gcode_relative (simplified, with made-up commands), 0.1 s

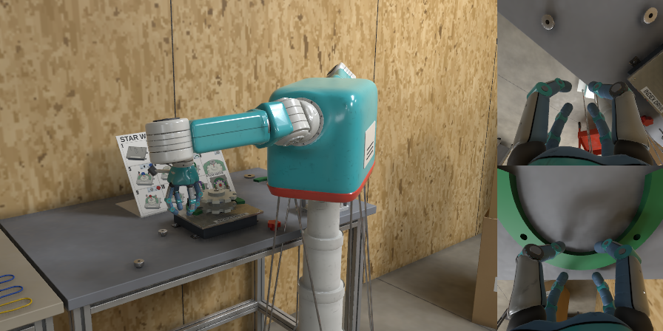R 279 -567 870, -1 0 -100, 21 -98 0, 60, tips 0 -37 123, 36 0 123, 0 37 123, -36 0 123. L 332 270 1001, 0 0 -100, 82 -57 0, 38, tips 0 25 123, 26 0 123, 0 -26 123, -25 0 123. Base. Camera -331 1520 1494, 34 -90 -25, -94 -35 0

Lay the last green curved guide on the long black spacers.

T1 G91 G1 X-0.3 Y0.2 Z-2.6 A0.0 B0.0 C0.0 S49.3
T1 M100 (thumb) 0.0 6.0 0.0
T1 M100 (index) -5.7 0.0 0.0
T1 M100 (middle) 0.0 -6.0 0.0
T1 M100 (ring) 6.1 0.0 0.0
T2 G91 G1 X0.0 Y0.0 Z0.0 A0.0 B0.0 C0.0 S37.7
